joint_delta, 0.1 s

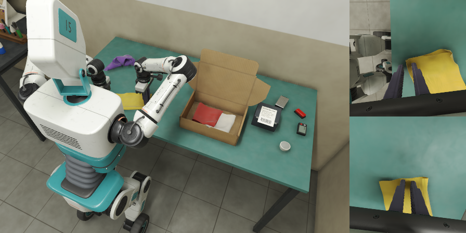R joints 117 17 -124 102 -67 62 -23, 426 -68 15, 0 0 -100, -100 -7 0, 14. L joints 107 37 -108 130 101 -74 10, 292 115 22, -9 -2 -100, 98 18 -10, 21. Torso joints 258. Base. Camera -360 -579 1018, 58 25 -77, 40 -91 1

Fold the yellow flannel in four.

R499500499500499499500500 L495501504505513500500502 B500500500
